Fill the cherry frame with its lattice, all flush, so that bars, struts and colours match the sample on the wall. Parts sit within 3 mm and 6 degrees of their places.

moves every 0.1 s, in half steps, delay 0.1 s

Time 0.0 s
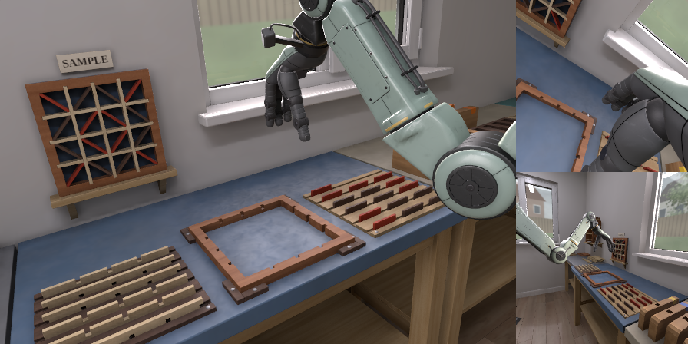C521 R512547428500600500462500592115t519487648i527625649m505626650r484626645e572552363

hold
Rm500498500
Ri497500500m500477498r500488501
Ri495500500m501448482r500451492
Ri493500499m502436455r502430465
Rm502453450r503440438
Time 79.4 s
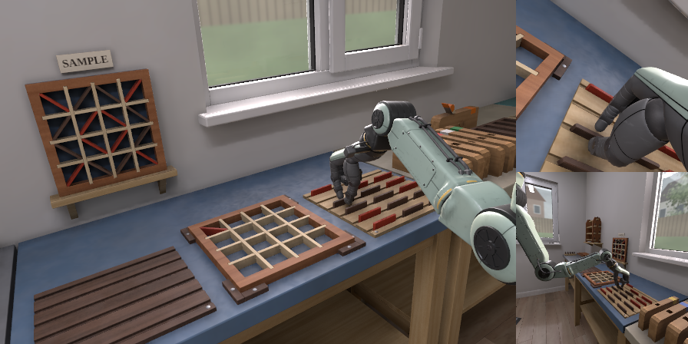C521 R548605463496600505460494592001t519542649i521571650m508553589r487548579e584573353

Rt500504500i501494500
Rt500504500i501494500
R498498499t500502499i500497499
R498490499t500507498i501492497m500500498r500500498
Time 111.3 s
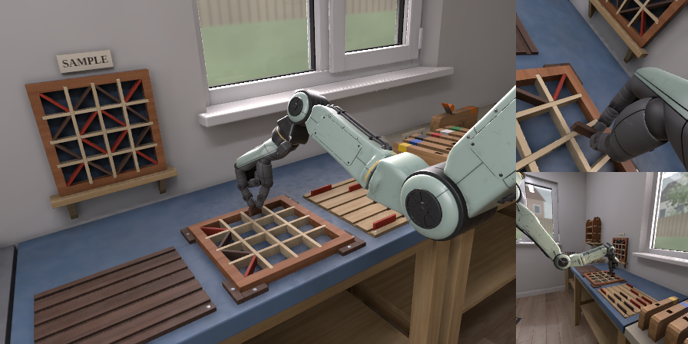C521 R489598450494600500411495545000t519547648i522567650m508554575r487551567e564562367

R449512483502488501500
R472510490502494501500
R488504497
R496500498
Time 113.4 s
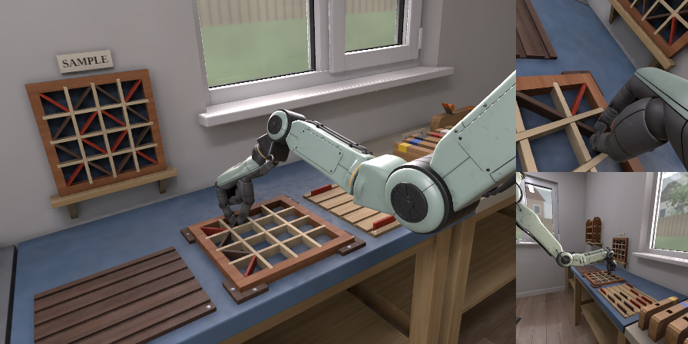C521 R479607447494600500408495538000t520546648i522567650m508554575r487551567e558560368

R500500500t501509497i501490497
Rt500503499i500497499
Rt500499500i500501500
hold
Rt500499500i500501500
hold
Rt500497500i499503500
R500498500t500494500i499506500m500498503r500499503
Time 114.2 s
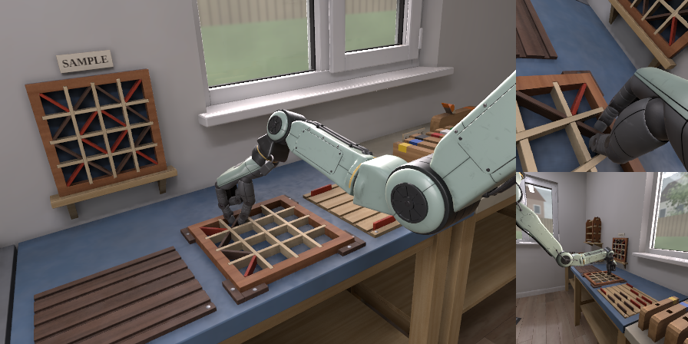C521 R479607447495600500408495538000t519544649i522569650m508554575r487551567e558560367

R500492500m500499505r500497507
R500484500i500503500m500499510r500497508
R500476500r500498507
R504468502500502500500i500499500m500500504r500500505
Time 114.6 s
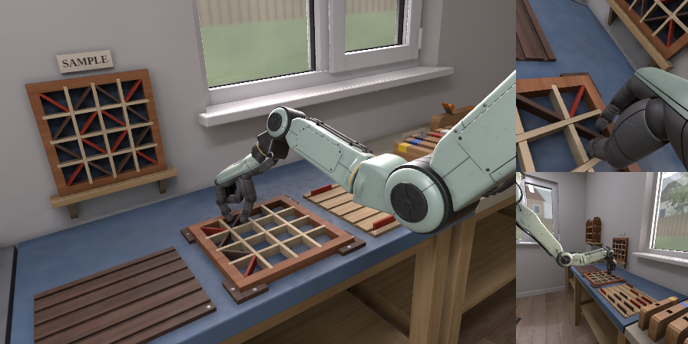C521 R479604447494600501408495538006t519539649i521575650m508552585r487548576e558560368

R521470511500512500500m500500503r500500504
R543474527500522500500m500500503
R567480541500530500500r500500501
R582484552499534502500m500500503
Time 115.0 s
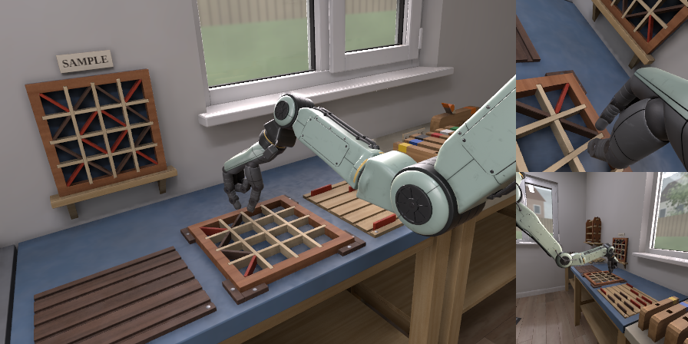C521 R486598451494600501413494549005t519538649i521574650m508552588r487548579e560561367

R590492555500534500500
R591494558500534500500
R589496557500534500500
R589498557501534498500
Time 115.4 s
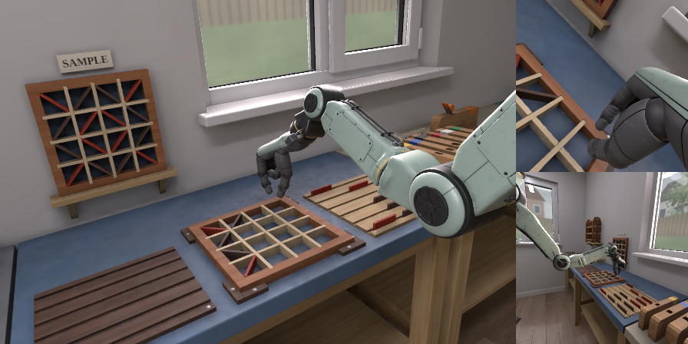C521 R506596463494600502429494570005t519538649i521574650m508552590r487548579e568563368

R590504555501534498500
R588506554503534499500
R581510549503532499500
R570512545500530500500
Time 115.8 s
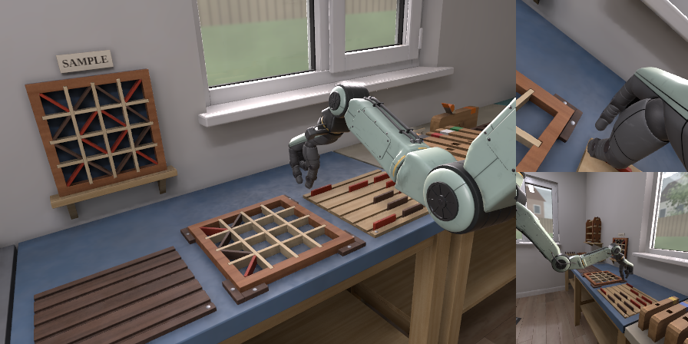C521 R526597476495600504449493586005t519538649i521574650m508552590r487548579e573563370

R550514532500520500500
R527514518501510498500
R512510507
hold
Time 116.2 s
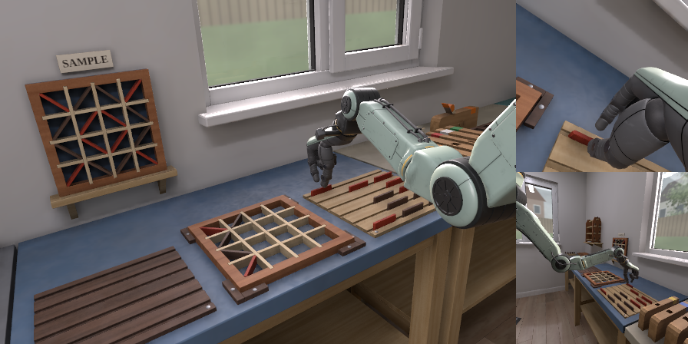C521 R536600482495600505461494592005t519538649i521574650m508552590r487548579e577562372

hold
hold
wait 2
R498498499
hold
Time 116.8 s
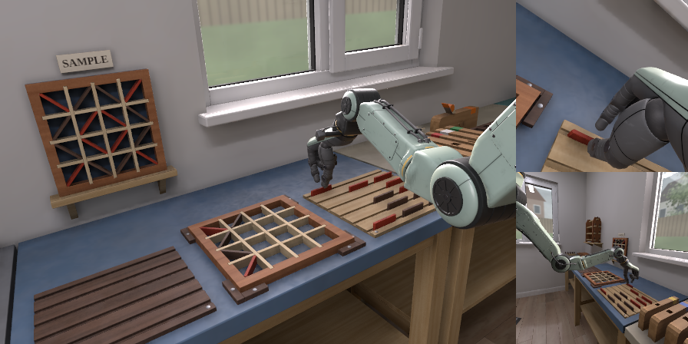C521 R536600482496600505461494592005t519538649i521574650m508552590r487548579e577562372

hold
hold
R504514502
R507526503t500502500i500497500
R506528502t500505500i501494500
